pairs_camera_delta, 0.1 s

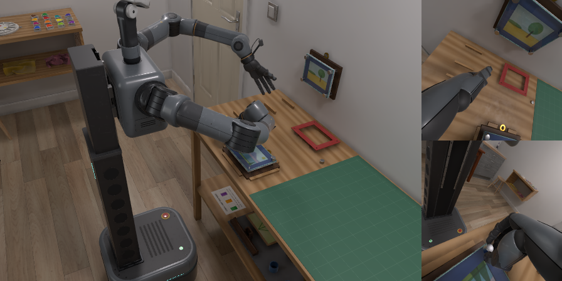R 85 6 1638, -1 79 61, -82 -36 45, 13, tips 15 31 123, 25 63 125, 6 57 125, -14 43 56. L 246 -239 1676, 29 90 -34, -45 -19 -87, 27, tips 58 -103 74, 33 -140 101, 6 -153 101, -22 -144 97. Base. Camera 1867, 0 -79 -61

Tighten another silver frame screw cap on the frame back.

R: position x=-1 y=+1 z=-2 rotation rx=+0.1 ry=-8.9 rz=-6.9 grip=+3 thumb thumb_x=+0 thumb_y=-2 thumb_z=+0 index index_x=+0 index_y=+1 index_z=+0 middle middle_x=+0 middle_y=+1 middle_z=+0 ring ring_x=+0 ring_y=-1 ring_z=+0 | L: position x=-1 y=+0 z=-1 rotation rx=+0.0 ry=+0.0 rz=+0.0 grip=-1 thumb thumb_x=+0 thumb_y=+0 thumb_z=+0 index index_x=+1 index_y=-3 index_z=-4 middle middle_x=+0 middle_y=+1 middle_z=+1 ring ring_x=+0 ring_y=+0 ring_z=+0 | base forward=+0 left=+0 turn_left=+0.0
